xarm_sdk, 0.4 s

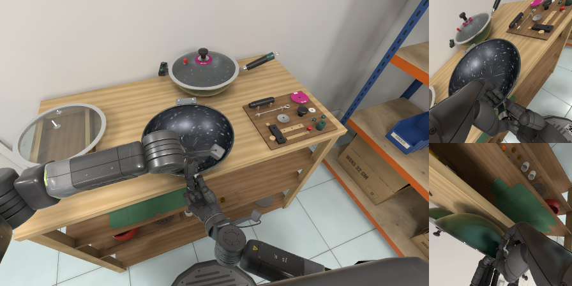R 384 -12 71, 88 27 40, 36 17 -91, 0, tips 18 36 106, 19 54 108, 7 45 76, -10 41 67, -21 40 61. L 367 -2 89, -23 -6 -97, -96 17 21, 42, tips 14 -16 124, 21 -76 125, 4 -71 125, -12 -71 122, -27 -71 109. Base. Head -10 52. Camera 64 -13 632, 60 -11 -79, -17 -98 0
right.set_servo_cartesian([384.4, -12.0, 70.5, -66.4, 3.2, -71.6])
right.set_gripper_position(0)
right.move_thumb(17.6, 36.5, 106.0)
right.move_index(19.2, 53.9, 108.1)
right.move_middle(6.8, 44.7, 76.3)
right.move_ring(-9.6, 40.7, 67.4)
right.move_little(-21.2, 40.2, 61.1)
left.set_servo_cartesian([367.1, -2.4, 89.4, 167.6, -5.7, -98.7])
left.set_gripper_position(376)
left.move_thumb(14.1, -16.2, 124.3)
left.move_index(21.2, -75.9, 124.9)
left.move_middle(3.8, -71.3, 125.2)
left.move_ring(-12.3, -71.3, 121.5)
left.move_little(-27.5, -71.0, 109.2)
base.move(0.0, 0.0, 0.0)
head.move(-9.9, 52.1)

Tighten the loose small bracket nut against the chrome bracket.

right.set_servo_cartesian([383.9, -11.2, 70.4, -66.4, 3.2, -71.5])
right.set_gripper_position(29)
right.move_thumb(18.5, 32.8, 105.6)
right.move_index(18.1, 59.9, 107.9)
right.move_middle(6.8, 44.7, 76.4)
right.move_ring(-9.6, 40.8, 66.6)
right.move_little(-21.1, 40.2, 61.2)
left.set_servo_cartesian([366.6, -3.5, 88.7, 167.3, -5.9, -98.8])
left.set_gripper_position(246)
left.move_thumb(15.3, -28.7, 122.6)
left.move_index(21.1, -72.2, 124.7)
left.move_middle(4.2, -68.3, 125.0)
left.move_ring(-12.0, -70.1, 121.7)
left.move_little(-27.4, -70.9, 109.1)
base.move(0.0, 0.1, 0.0)
